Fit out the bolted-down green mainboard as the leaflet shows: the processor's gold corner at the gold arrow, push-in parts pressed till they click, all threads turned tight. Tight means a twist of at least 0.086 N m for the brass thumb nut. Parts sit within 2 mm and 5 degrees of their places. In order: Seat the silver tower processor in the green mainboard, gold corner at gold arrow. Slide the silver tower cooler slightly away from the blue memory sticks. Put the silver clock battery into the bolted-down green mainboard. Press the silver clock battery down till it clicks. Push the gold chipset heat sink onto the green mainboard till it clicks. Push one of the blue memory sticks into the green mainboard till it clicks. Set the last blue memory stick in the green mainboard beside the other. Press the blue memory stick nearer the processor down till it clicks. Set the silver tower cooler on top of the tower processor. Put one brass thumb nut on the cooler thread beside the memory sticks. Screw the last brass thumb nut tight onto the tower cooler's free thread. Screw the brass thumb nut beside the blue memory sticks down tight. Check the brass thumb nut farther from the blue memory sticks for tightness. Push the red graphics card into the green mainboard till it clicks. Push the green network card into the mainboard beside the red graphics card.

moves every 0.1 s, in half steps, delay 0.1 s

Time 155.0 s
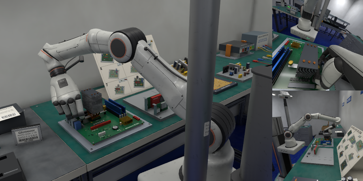C522 R442628492520598507535500406002t524549655i526581656m509564589r485561580l469559572e496546459

hold
R504496499500502500500t502507497i501493497
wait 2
R503498500t502506498i501495498
R503502500500498500500t500502499i500498499
R504502499500488500500t500499500i500501500
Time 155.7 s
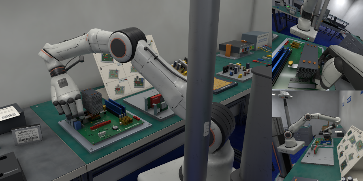C522 R442628492520598507535500406002t524549655i526581657m509564589r485561580l469559572e496546459

R504500499500478503500t500498500i500501500
R504500502494472511500t500498500i500502500
R503500503488472519500t500498500i500502500
R503498503486472523500t500495500i499507500m500499503r500499502l500499502
R501498501488476522500t500496500i499508499m500499508r500500505l500500504
